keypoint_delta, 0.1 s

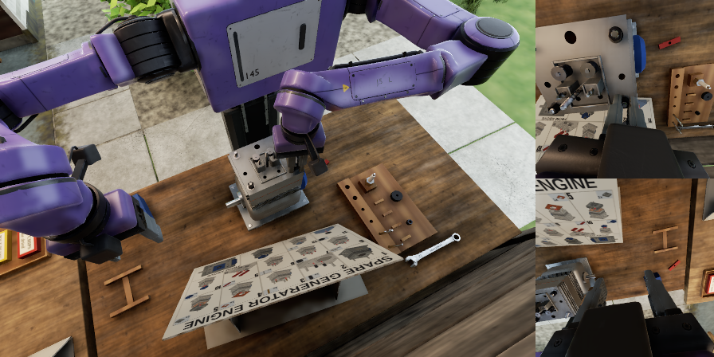R -232 414 102, 0 100 0, -91 0 -42, 60. L 43 520 302, 0 100 -1, 99 0 13, 12. Base. Camera 1539, -3 89 46, 100 4 0

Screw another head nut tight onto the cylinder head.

R500500501 L499500501486500489514500517 B500500500
